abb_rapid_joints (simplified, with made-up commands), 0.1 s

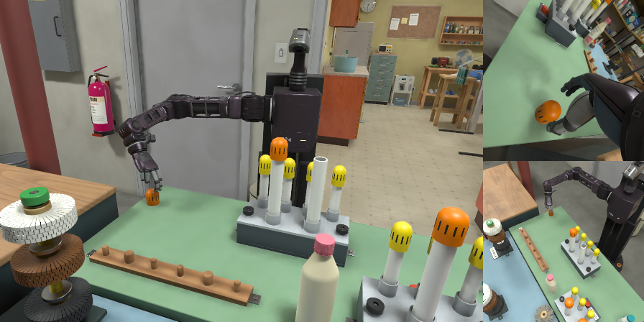R joints 102 105 -107 88 123 -70 -73, 314 -490 958, 0 0 -100, 67 74 0, 62, tips 13 2 104, 20 77 105, 6 77 105, -8 34 55, -18 33 50. Torso joints 675. Base. Camera 1281 -122 1451, -93 -6 -37, -8 100 3
MoveAbsJ [101.5,105.1,-107.3,88.0,122.5,-69.9,-72.9], v10, fine, tool0;
g_MoveTo 62.3;
Set_thumb [12.5,2.0,104.1];
Set_index [20.2,76.9,105.0];
Set_middle [5.5,76.8,104.9];
Set_ring [-8.3,34.2,55.3];
Set_little [-18.1,32.5,50.2];
Set_torso [675.0];
Set_base [0.0,0.0,0.0];

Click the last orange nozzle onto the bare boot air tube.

MoveAbsJ [101.5,104.8,-107.5,87.8,122.7,-69.7,-72.9], v20, fine, tool0;
g_MoveTo 62.4;
Set_thumb [12.5,2.2,104.1];
Set_index [20.2,77.0,105.0];
Set_middle [4.7,76.8,104.9];
Set_ring [-8.3,34.2,55.4];
Set_little [-17.7,32.5,49.6];
